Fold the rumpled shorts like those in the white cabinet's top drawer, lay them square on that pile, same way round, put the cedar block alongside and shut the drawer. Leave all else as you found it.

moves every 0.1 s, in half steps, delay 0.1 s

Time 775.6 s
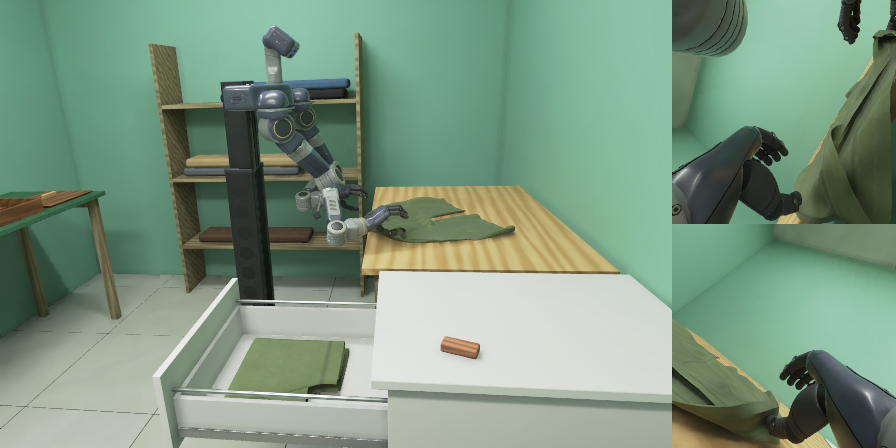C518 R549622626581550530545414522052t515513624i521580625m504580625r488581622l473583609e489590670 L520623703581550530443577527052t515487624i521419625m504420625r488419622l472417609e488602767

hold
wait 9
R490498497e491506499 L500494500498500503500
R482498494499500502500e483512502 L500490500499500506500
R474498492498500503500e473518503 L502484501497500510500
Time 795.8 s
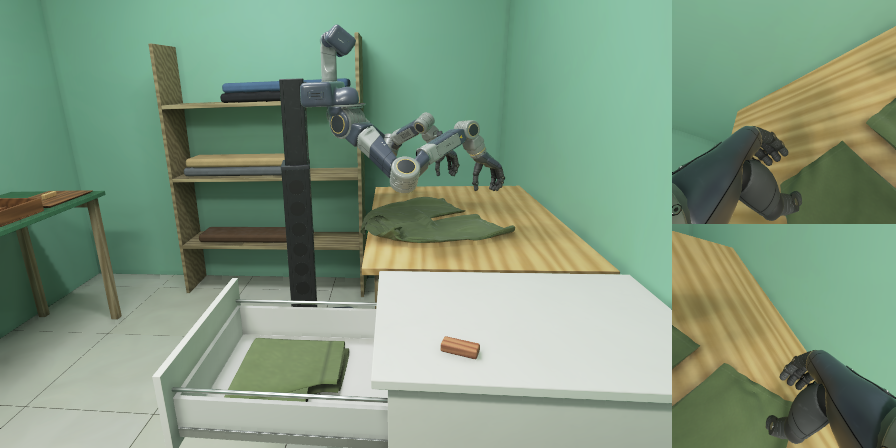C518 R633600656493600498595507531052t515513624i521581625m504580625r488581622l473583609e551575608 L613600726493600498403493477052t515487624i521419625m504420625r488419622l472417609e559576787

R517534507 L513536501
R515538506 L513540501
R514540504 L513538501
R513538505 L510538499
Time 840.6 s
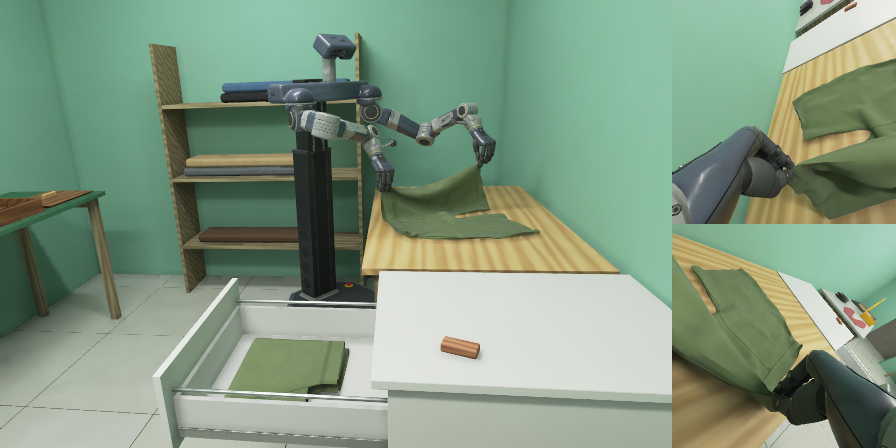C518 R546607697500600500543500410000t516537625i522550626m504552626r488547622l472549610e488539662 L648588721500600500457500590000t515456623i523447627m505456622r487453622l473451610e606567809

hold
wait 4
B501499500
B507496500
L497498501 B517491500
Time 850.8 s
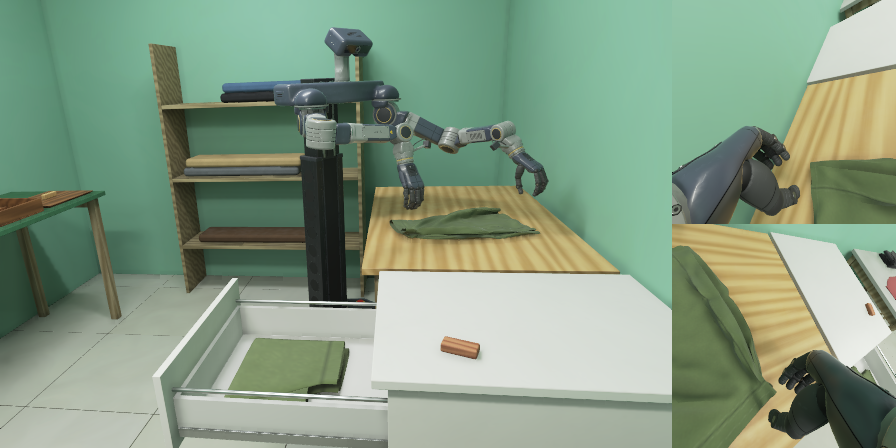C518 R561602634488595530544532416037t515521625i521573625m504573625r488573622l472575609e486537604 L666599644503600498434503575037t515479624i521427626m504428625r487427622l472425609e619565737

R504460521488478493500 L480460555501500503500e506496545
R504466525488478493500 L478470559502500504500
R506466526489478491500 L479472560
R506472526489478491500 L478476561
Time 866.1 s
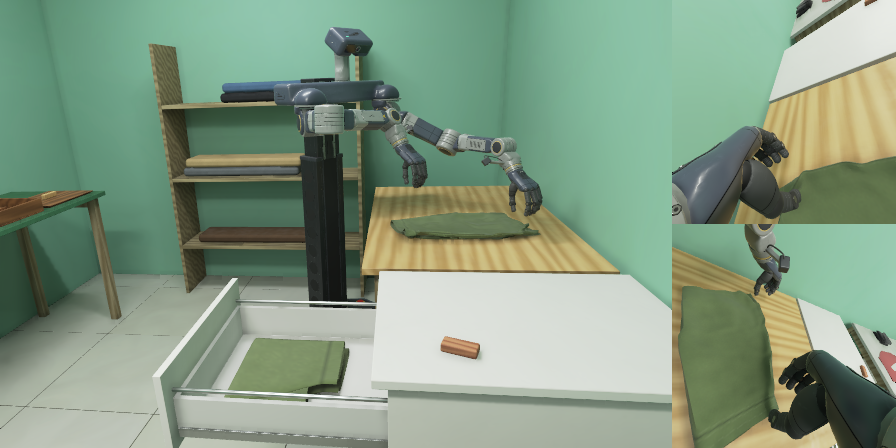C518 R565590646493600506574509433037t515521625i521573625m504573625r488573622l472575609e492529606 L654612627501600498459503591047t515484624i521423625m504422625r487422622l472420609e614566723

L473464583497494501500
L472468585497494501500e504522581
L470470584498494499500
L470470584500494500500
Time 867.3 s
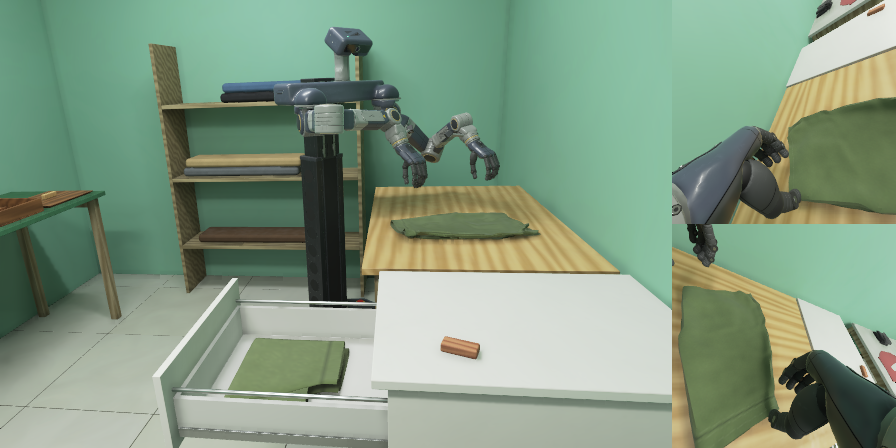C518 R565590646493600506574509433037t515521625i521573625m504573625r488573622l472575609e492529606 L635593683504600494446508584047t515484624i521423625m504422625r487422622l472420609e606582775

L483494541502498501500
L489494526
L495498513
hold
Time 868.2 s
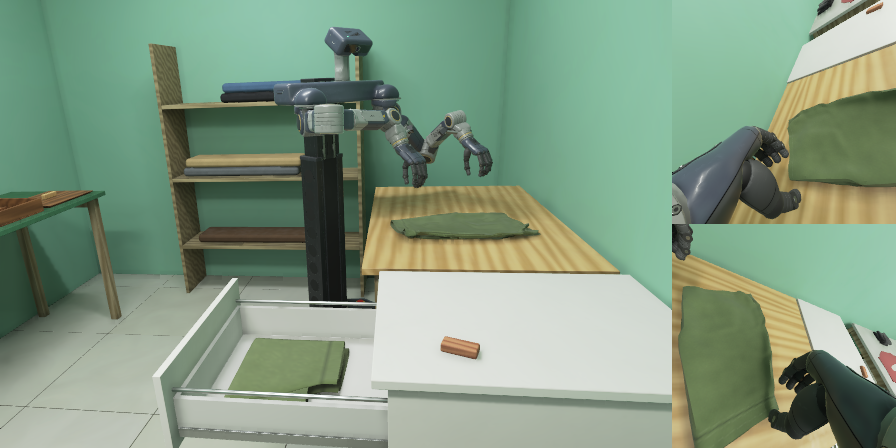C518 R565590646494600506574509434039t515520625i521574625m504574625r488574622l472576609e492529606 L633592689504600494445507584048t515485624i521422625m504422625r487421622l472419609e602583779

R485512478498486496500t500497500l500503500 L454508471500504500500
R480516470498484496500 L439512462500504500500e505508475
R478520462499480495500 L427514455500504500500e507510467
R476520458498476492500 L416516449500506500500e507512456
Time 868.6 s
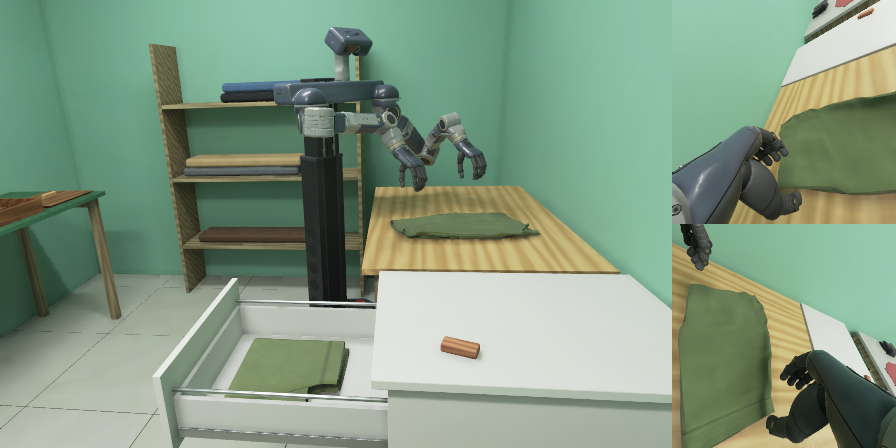C518 R562593640495600504582506443052t515513625i521580625m504580625r488581622l472582609e479532604 L622595682503600494447507585052t515487624i521420625m504419625r487419622l472417609e603585773

R472520456497474494500 L414516445500506500500e508514449
R472522456497474494500 L414516445498506499500e507510444
R474524457497474494500 L414518448500506500500e506510439
R476522458497474494500 L414518448500506500500e504508433
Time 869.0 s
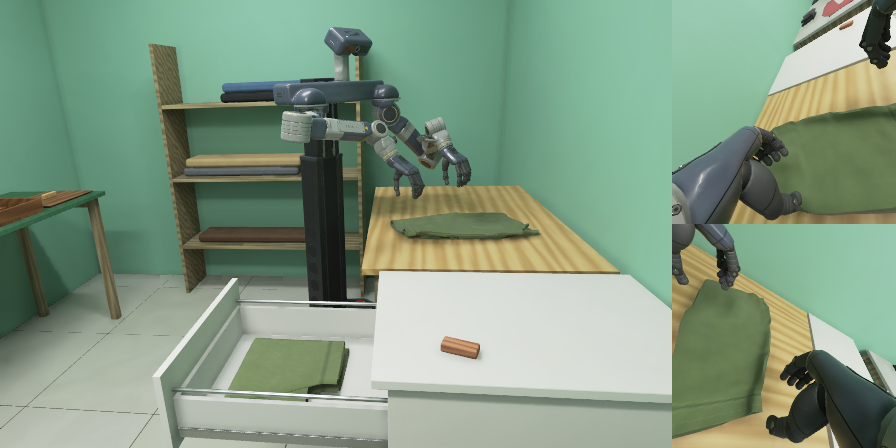C518 R557598630500600502592501460052t515513625i521580625m504580625r488581622l472582609e461534605 L603598670503600494451507587052t515487624i521420625m504419625r487419622l472417609e604588761

R477520456498474492500 L414518448500506500500e502506429
R477520459498476492500 L420516451e502504429
R479518465497480494500 L432514458499504502500
R481514473498484496500 L446510466497504501500
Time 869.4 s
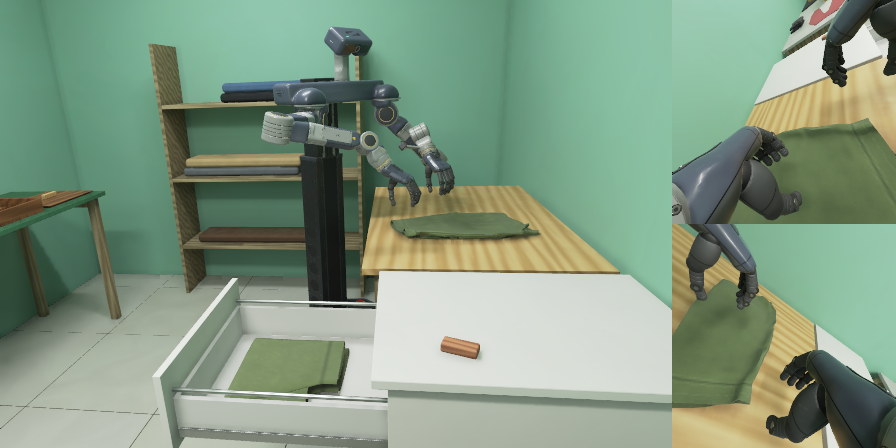C518 R553602622505600500597496476052t515513625i521580625m504580625r488581622l472582609e451534608 L587602660503600494454507589052t515487624i521420625m504419625r487419622l472417609e605589749

R488508481499488497500 L461508475498504499500
R494504487499492497500e494488503 L473506487
R496502495498496499500 L487502495
hold
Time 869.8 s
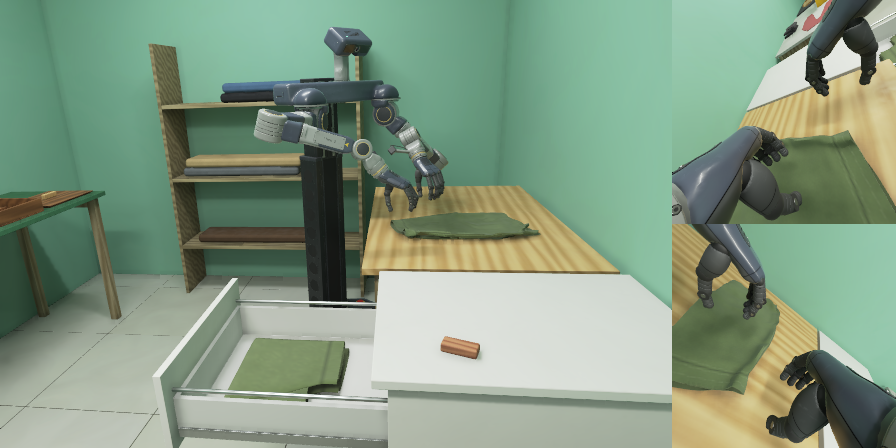C518 R550605616507600500599493486052t515513625i521580625m504580625r488581622l472582609e446531609 L577604653503600494457507590052t515487624i521420625m504419625r487419622l472417609e603589740

hold
hold
hold
R501498505
L502500501
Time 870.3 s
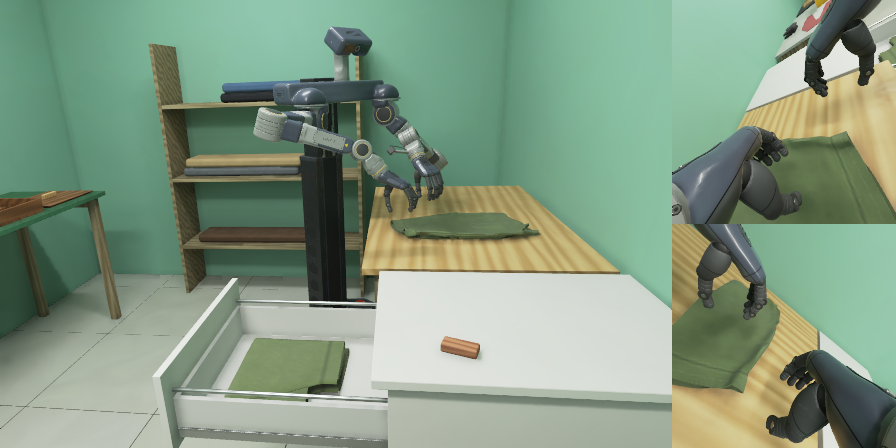C518 R550605617507600500599493486052t515513625i521580625m504580625r488581622l472582609e446531609 L577604653503600493457507590052t515487624i521420625m504419625r487419622l472417609e603589740

hold
L502500501
hold
L501498503
B500499502
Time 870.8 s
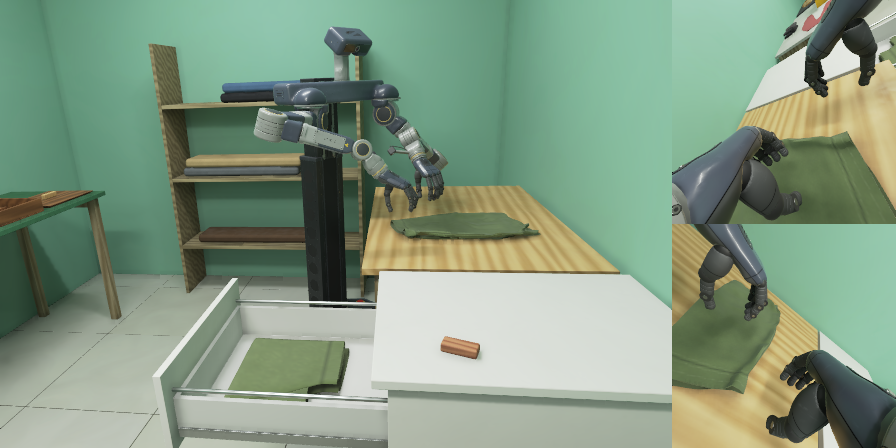C518 R550605617507600499599493486052t515513625i521580625m504580625r488581622l472582609e447531609 L578604653503600493457507590052t515487624i521420625m504419625r487419622l472417609e603589740

B498494508
B496487518
B494480529
B492472540
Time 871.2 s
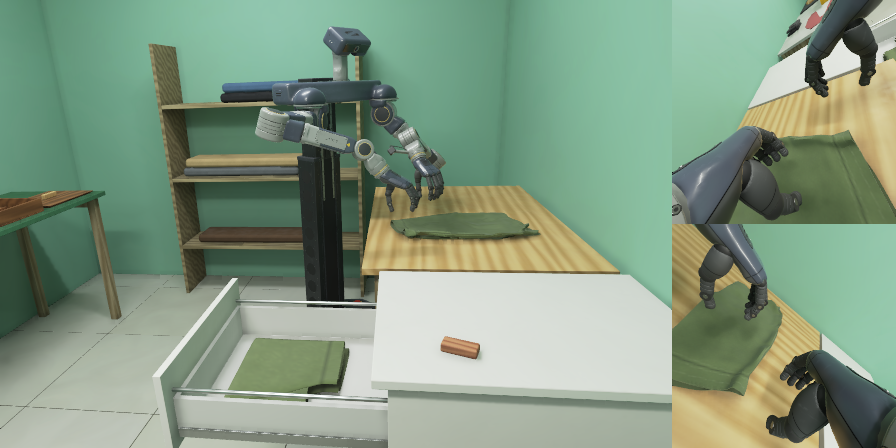C518 R551605618507600500599493491052t515513625i521580625m504580625r488581622l472582609e448531604 L578604655503600493452507587052t515487624i521420625m504419625r487419622l472417609e598589743

B490465549
B489460558
R498500499 B488455565
B488451570
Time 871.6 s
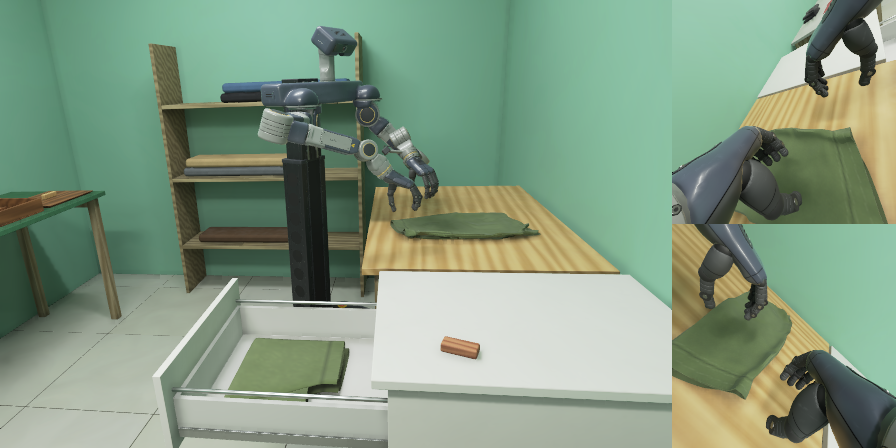C518 R553605619507600501600493506052t515513625i521580625m504580625r488581622l472582609e452531593 L574604660504600494440507580052t515487624i521420625m504419625r487419622l472417609e584589749

B487448574
B487446577
B486444579
B486445578
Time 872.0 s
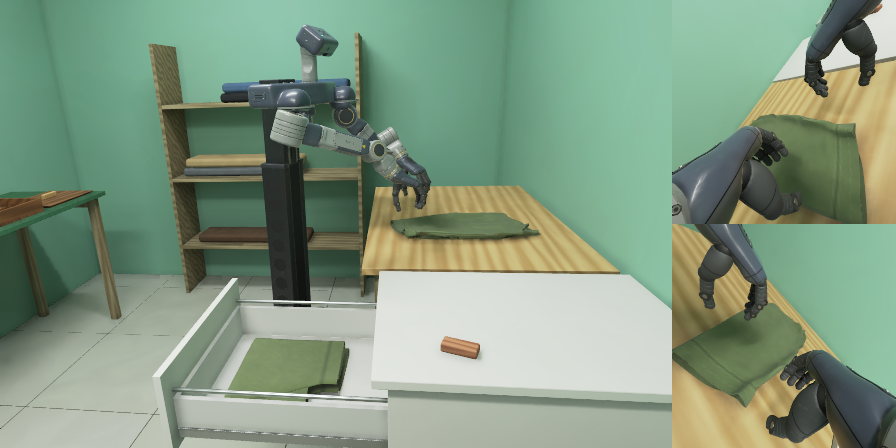C518 R558605622507600503595493531052t515513625i521580625m504580625r488581622l472582609e468531569 L567604667506600495421507561052t515487624i521420625m504419625r487419622l472417609e551589756

B487447576
B488449572
B488452567
B488457561
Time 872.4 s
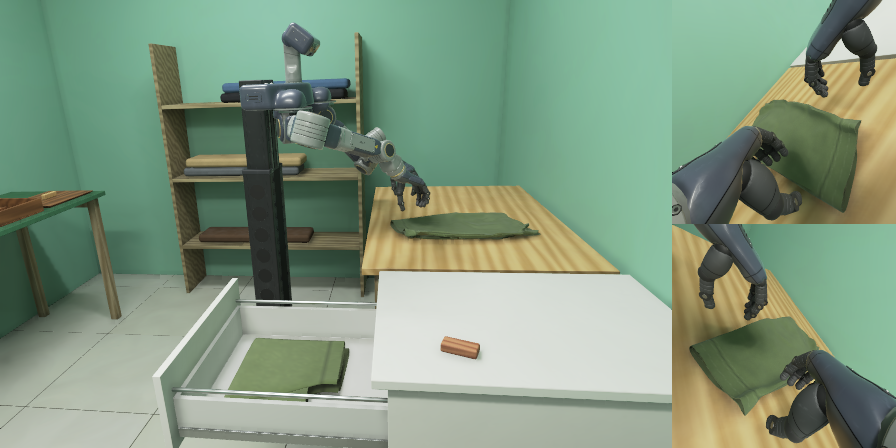C518 R560605625506600504586493551052t515513625i521580625m504580625r488581622l472582609e485531554 L559604670507600497410507543052t515487624i521420625m504419625r487419622l472417609e524589754

B490463554
B492469545
B493476535
B495484524
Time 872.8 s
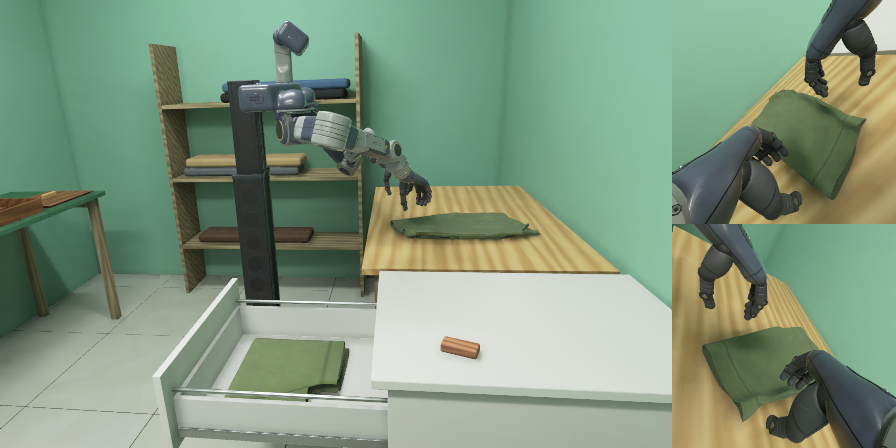C518 R562605627505600505577493563052t515513625i521580625m504580625r488581622l472582609e497531547 L554604672507600498405507529052t515487624i521420625m504419625r487419622l472417609e507589750

B497491513
hold
hold
hold
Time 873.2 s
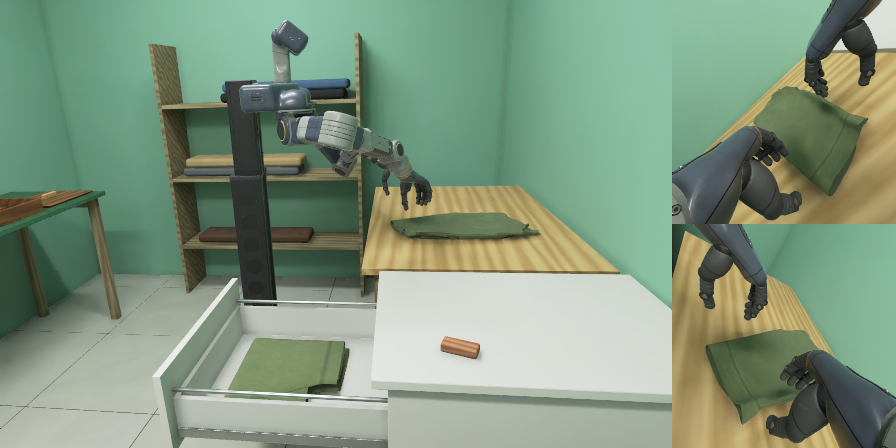C518 R562605628505600505576493565052t515513625i521580625m504580625r488581622l472582609e499531545 L553604673507600498404507527052t515487624i521420625m504419625r487419622l472417609e504589750

hold
hold
R495504501 L495504497
R493510505501500498500 L494510494499500497500
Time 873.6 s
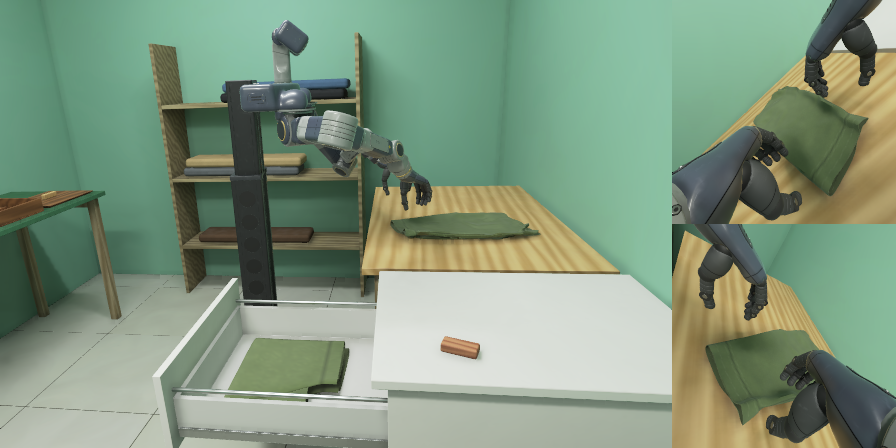C518 R562605628505600505576493565052t515513625i521580625m504580625r488581622l472582609e499531545 L553604673507600498404507527052t515487624i521420625m504419625r487419622l472417609e505589750

R492518507502500497500 L491516492
R489524507502500497500 L490522490499500497500
R486530508502502497500 L489530487499500495500
R486534508503502495500 L487536486499502495500
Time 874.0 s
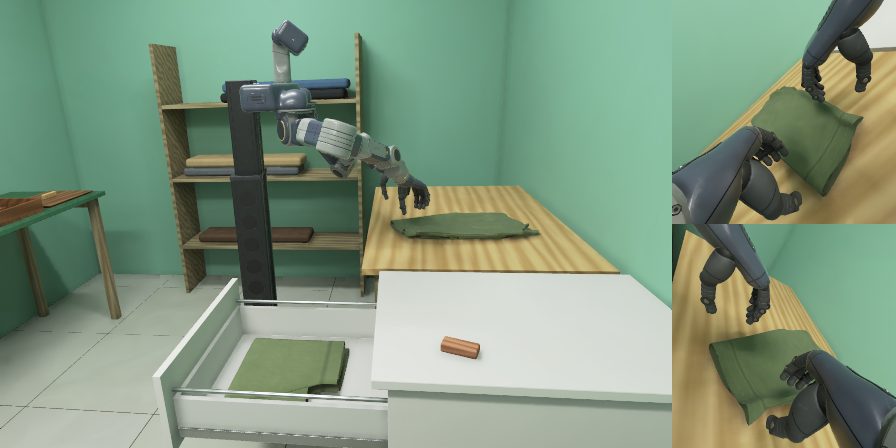C518 R560609629507600506576490564052t515513625i521580625m504580625r488581622l472582609e498536545 L552609670509600497404510527052t515487624i521420625m504419625r487419622l472417609e502591749

R486538508505500496500 L486540488499502495500
R489540507505500496500 L490540490499500495500e476514502
R493540505503502495500 L492542493499500495500e476510505
R495540504 L495542497499500495500
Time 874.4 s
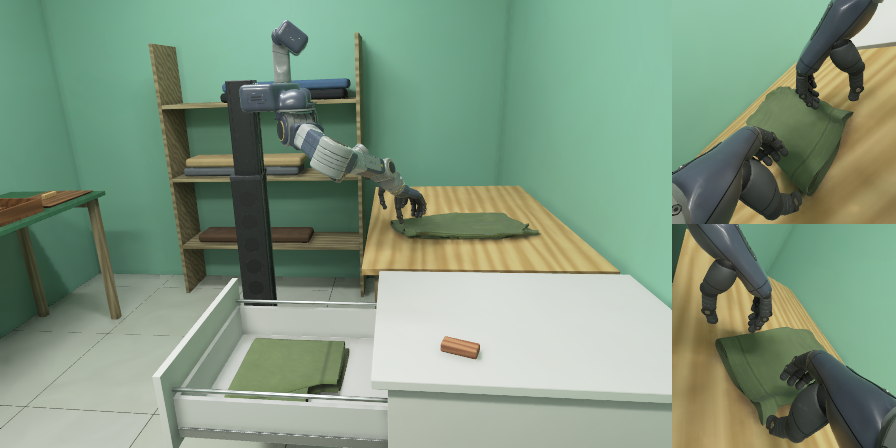C518 R558619631511599510576485563052t515513625i521580625m504580625r488581622l472582609e493551544 L550619667514599496405514528052t515487624i521420625m504419625r487419622l472417609e495596749

R497542501501500498500 L496542500
R497540501 L497542501
R497534501 L499538502
R497528501 L499530502
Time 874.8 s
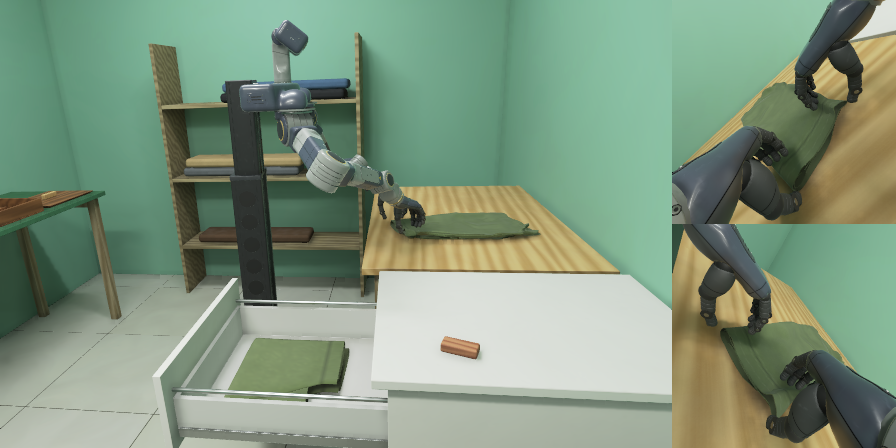C518 R558628631512599510576485563052t515513625i521580625m504580625r488581622l472582609e491559546 L550628667515599496405516528052t515487624i521420625m504419625r487419622l472417609e490598750

R500522500 L497522501
R499514502 L497514501
R497506501
hold
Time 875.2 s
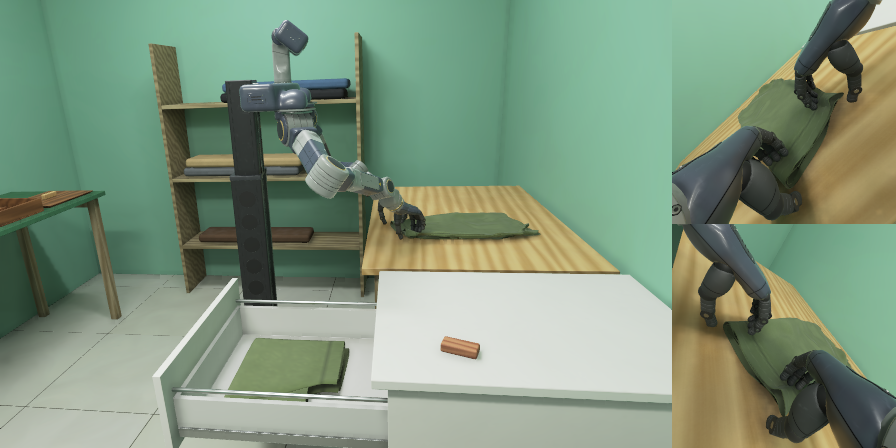C518 R558632631512599510576485563052t515513625i521580625m504580625r488581622l472582609e491561547 L550632667515599496405516528052t515487624i521420625m504419625r487419622l472417609e489598750

L497500501
hold
L499500502
R500502504 L499502502
R498506508 L499506502
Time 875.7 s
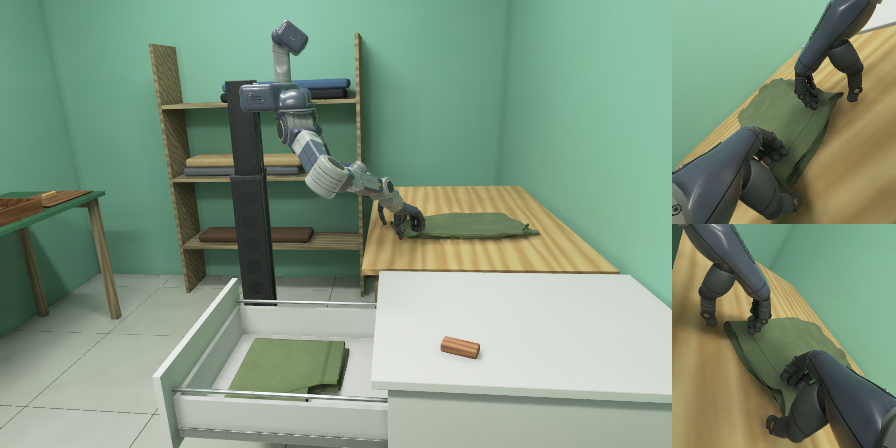C518 R558632631512599510576485563052t515513625i521580625m504580625r488581622l472582609e491562547 L550632667515599496405516528052t515487624i521420625m504419625r487419622l472417609e489598750

R498506508 L498508503
R498506508 L498506503
hold
L499504502
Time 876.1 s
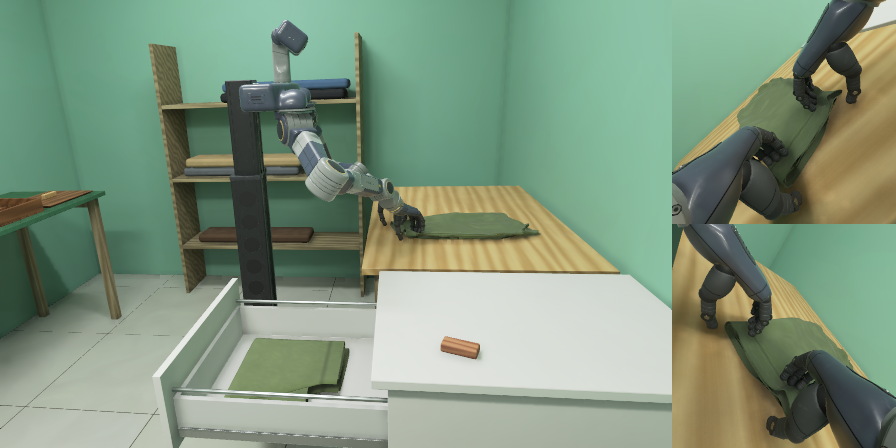C518 R558633632512599510576485563052t513513624i521580625m504580625r488581622l472582609e491563548 L550633667515599496405516528052t515486624i521420625m504419625r487419622l472417609e488598750

Rt502501500
hold
Rt502506500i500496500m500496500r500496500l500495500 Lt500496500i500504500m500504500r500504500l500504500
R500502504i500495500m500495500r500495500 L502504501t500495500i500505500m500505500r500505500
Rm500495500r500495500l500495500 Lr500505500l500504500
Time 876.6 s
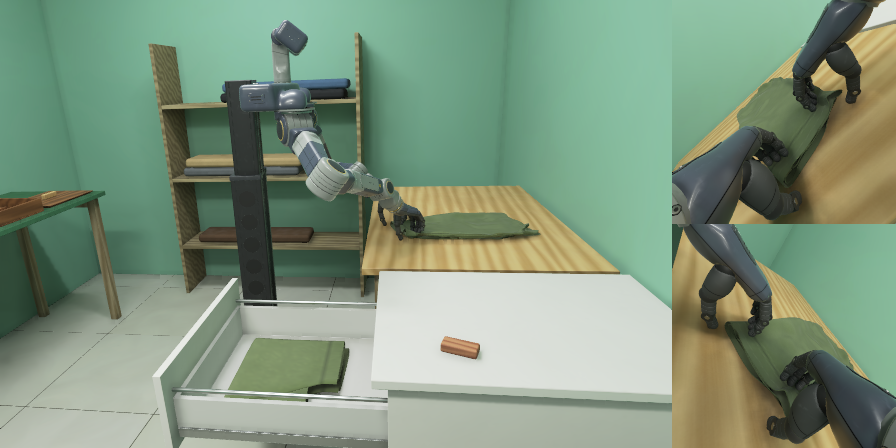C518 R558633632512599510576485563047t514516624i521578625m504577625r488578622l472579609e491563548 L550633667515599496405515528048t515485624i521423625m504422625r487422622l472420609e488598750

R502502504t501505500i500495500m500495500r500495500l500495500 L504504500t500495500i500504500m500505500r500505500l500505500
R502502504i500495500m500495500r500495500l500495500 L504502500i500504500m500505500r500505500
R502502504t500504500m500495500r500495500l500495500 L504502500t500496500i500504500m500505500r500505500l500505500
R502502504t500504500i500496500m500495500r500495500l500495500 L504502500t500496500i500504500m500505500r500505500l500505500
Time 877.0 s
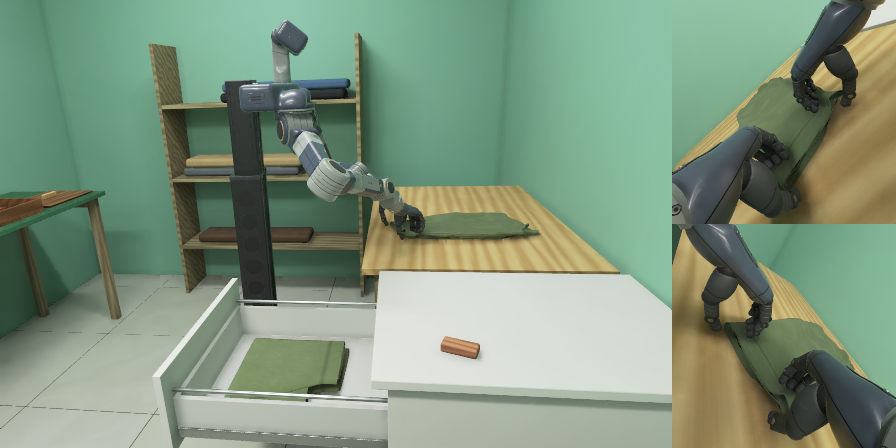C518 R559633633512599510576485563037t515519625i521572625m504572625r488572622l472573609e492564548 L551633667515599496405515528039t515482624i521428625m504428625r487428622l472425609e489598749

R502502504t500505500i500496500m500495500r500495500l500495500 L504502500t500496500i500504500m500505500r500505500l500505500
R502500504t500505500i500496500m500495500r500495500l500495500 L504502500t500496500i500504500m500505500r500505500l500505500
R502502504t500505500i501496500m500495500r500495500l500495500 L503502499t500496500i500504500m500505500r500505500l500505500
R502502504t500505500i501495500m500495500r500495500l500495500 L503502499t500496500i500504500m500505500r500505500l500505500
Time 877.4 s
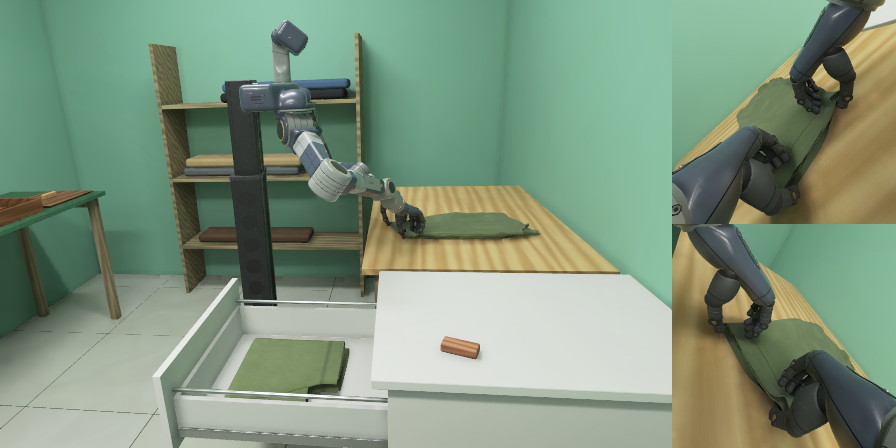C518 R559633634512599510576485563028t515524625i521568625m504566626r488566622l472567609e493564549 L552633667515599496405515528031t515478624i521432625m504433625r487434622l472432609e490598749

R502504504t500505500m500494500r500495500l501495500 L504502500t500495500i500504500m500505500r500506500l500506500
R502504504t500506500i500495500m500494500r500494500l501495500 L504502500t500495500i500504500m500506500r500506500l501506500
R502502504t500506500i500495500m500494500r500494500l500495500 L504502500t500495500i500504500m500506500r500506500l501506500
R502502504t500506499i500495500m500493499r500494500l500495500 L503502499t500495500i500504500m500506499r500506500l500506500
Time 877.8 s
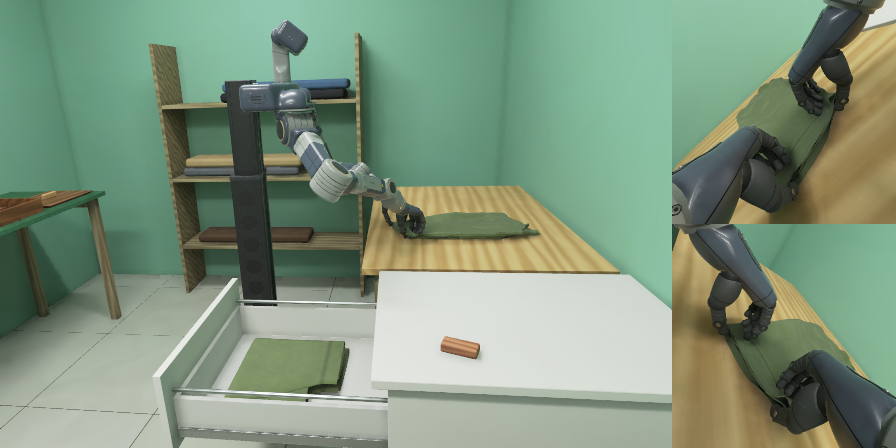C518 R560633634512599510576485563017t515529625i521562626m504561626r488559622l473560609e494565549 L553633666515599496405516528021t515474624i521437625m503438626r487442622l473439609e490598749

R502504504t500507499i500494500m500493499r500494500l500495500 L503504499t500495500i500504500m501507499r500506500l500505500
Ri500494500m500493499r500494500l500495500 L503504499t500494500i500504500r500506500l500506500
R502504501i500494500m501493500r500494499l500495500 L502504501t499494500i500504500m500506500r500506500l500506500
R503504502t499506499i500493499m501499499r500494499l500495500 L503504499t499493499i500505500m500506499r500506499l500506500
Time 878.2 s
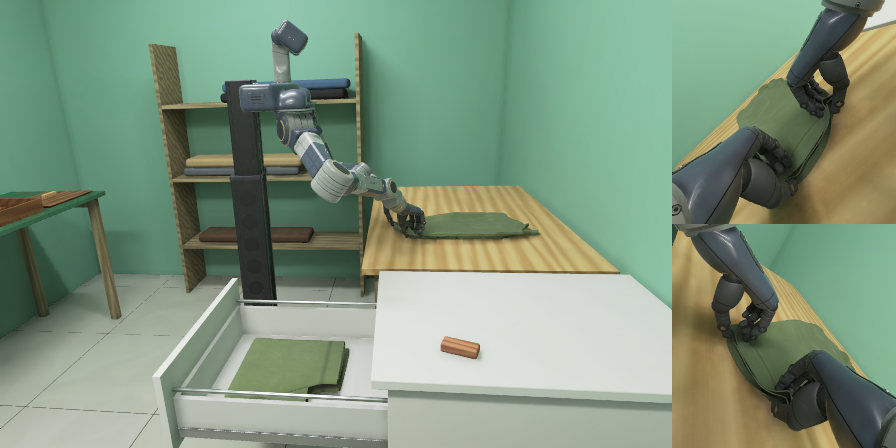C518 R561633635512599510576484563009t516532625i521557626m504555626r488552622l472554609e494565550 L554633666515599496405516528013t516470625i521441625m504443626r487449622l472446610e491598748

R503506502t499502500i500493499r500494500l500495500 L504504500t499492499i500505500m500501499l500505500
R501506503i499493499r500496500 Lt499491499i500505500
Ri499493499 L502504501i500506500
R500506500t500509498i499496499m500499500r500500499l501500500 Lt499496499i500507499
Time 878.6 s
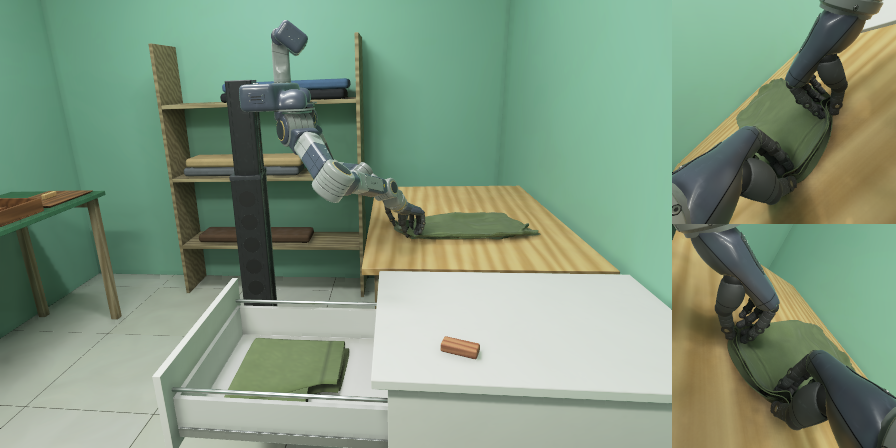C518 R562633636512599510576484563007t516531625i521552626m504556625r487548622l472549609e495565550 L554633666515599496405516528007t516466625i521445626m504443625r487453621l472451610e491598748

Rt501521493i499490496m500495498r500500499 Lt500498499i500508498
Rt503532487i498484493m500492497 Lt501485496i499508497m500503499r500499500l500499500
R498506499t503534484i498482491m500491496r500499500l500499500 Lt502473490i498513494m500506497
Rt502533485 Lt504464484i498517491m500508496
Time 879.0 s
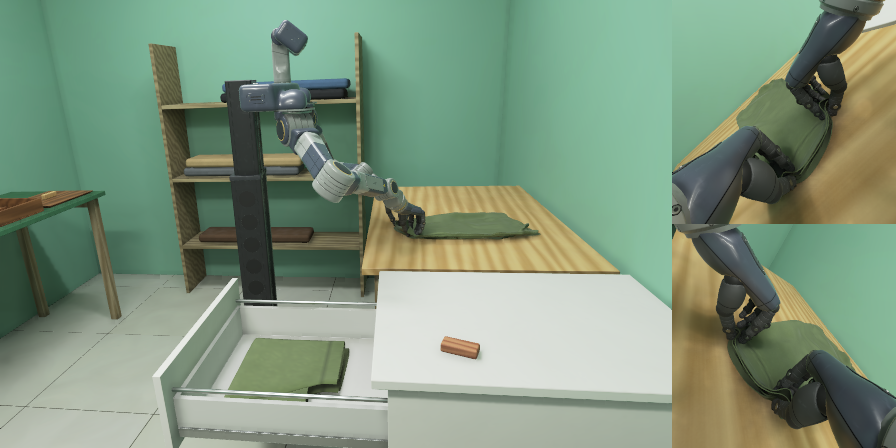C518 R562633635512599510576484563001t518535624i525550626m504553624r487548621l473549609e495565550 L555633666515599495405516528002t516463625i521448626m504445624r487452621l472451610e491598748

Ri494483492
R498506499498500499500 Lt504469485
hold
R501506498i498480491 Lt504470485
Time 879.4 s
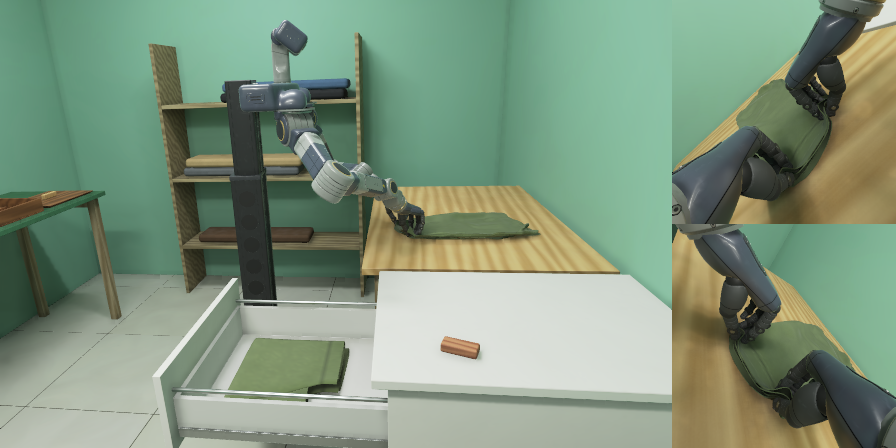C518 R561633636513599511576484563001t515537624i520553626m503552624r487548622l473549609e495566550 L554633665515599495405516528000t515460624i519446626m503446624r487452621l472450610e491598748

Rt504532485m501493497
R500502496 L500502504
R498498496 L499498506
R496492495498502499500 L498490508501500498500
